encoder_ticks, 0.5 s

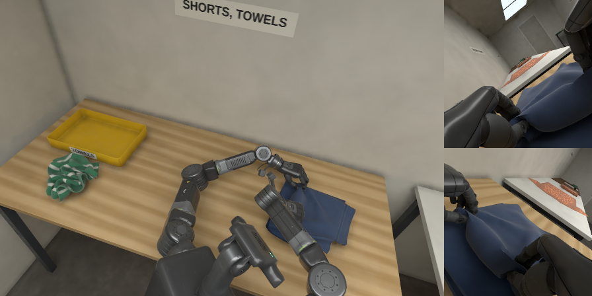R joints 123 -16 -91 74 62 -101 119, 549 178 68, 19 12 -97, 86 -50 10, 0, tips 21 43 123, 20 61 127, 4 56 125, -13 51 122, -28 52 110. L joints 83 56 -48 78 117 -52 -45, 676 275 68, 33 -43 -84, -55 64 -54, 0, tips 22 -46 122, 19 -62 127, 3 -55 125, -13 -51 121, -28 -52 109. Torso joints 106. Base. Camera -40 -217 1010, 38 62 -69, 88 -46 8
3442,1862,1016,2887,2757,900,3405,0,21,43,123,20,61,127,4,56,125,-13,51,122,-28,52,110,2990,2687,1500,2939,3374,1458,1541,0,22,-46,122,19,-62,127,3,-55,125,-13,-51,121,-28,-52,109,106,0,0,2048

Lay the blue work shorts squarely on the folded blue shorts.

3435,1855,998,2953,2715,927,3507,0,21,77,103,19,32,114,4,45,120,-12,49,122,-28,52,110,2959,2724,1518,2952,3399,1441,1516,0,21,-75,104,20,-34,115,4,-45,120,-13,-51,121,-28,-52,109,105,0,0,2048
